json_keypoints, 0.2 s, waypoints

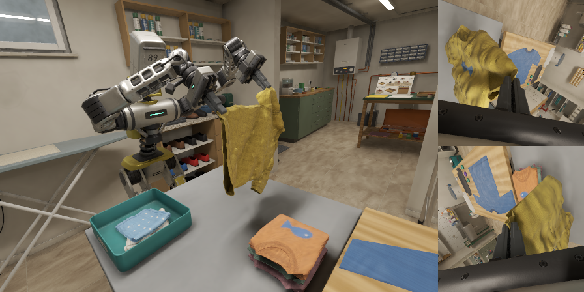R 641 -77 373, 72 5 -69, -69 5 -72, 2. L 640 157 423, 72 -3 -69, 70 4 72, 3. Base. Camera 1044 -481 460, -69 66 -31, 71 70 -7
{"right": {"points": [554.8, -82.9, 455.5, 649.2, -77.9, 380.7, 633.6, -76.9, 364.5]}, "left": {"points": [553.9, 161.5, 506.3, 648.0, 157.9, 431.1, 632.2, 157.0, 414.8]}, "base": [0.0, 0.0, 0.000]}

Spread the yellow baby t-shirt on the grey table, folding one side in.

{"right": {"points": [528.3, -74.6, 422.6, 621.9, -69.6, 347.0, 608.0, -68.7, 332.6]}, "left": {"points": [525.9, 169.2, 474.0, 619.1, 165.6, 397.9, 605.2, 164.8, 383.5]}, "base": [-0.1, 0.0, -0.001]}
